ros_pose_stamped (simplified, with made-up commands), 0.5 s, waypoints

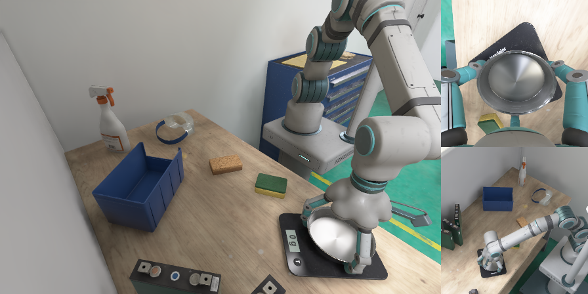R 397 423 45, -2 1 -100, 99 -17 -2, 127, tips 0 -72 179, 61 38 179, -65 40 179. Camera 809 524 546, -45 -67 -59, -82 57 -2
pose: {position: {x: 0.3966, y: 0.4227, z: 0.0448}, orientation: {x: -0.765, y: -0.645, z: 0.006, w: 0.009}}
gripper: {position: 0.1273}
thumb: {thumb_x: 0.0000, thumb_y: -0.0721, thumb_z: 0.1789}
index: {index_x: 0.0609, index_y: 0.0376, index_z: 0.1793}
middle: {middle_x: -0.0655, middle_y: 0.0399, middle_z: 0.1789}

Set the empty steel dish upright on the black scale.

pose: {position: {x: 0.3972, y: 0.4222, z: 0.0405}, orientation: {x: -0.765, y: -0.644, z: 0.005, w: 0.013}}
gripper: {position: 0.1122}
thumb: {thumb_x: -0.0010, thumb_y: -0.0667, thumb_z: 0.1798}
index: {index_x: 0.0404, index_y: 0.0324, index_z: 0.1774}
middle: {middle_x: -0.0397, middle_y: 0.0306, middle_z: 0.1769}
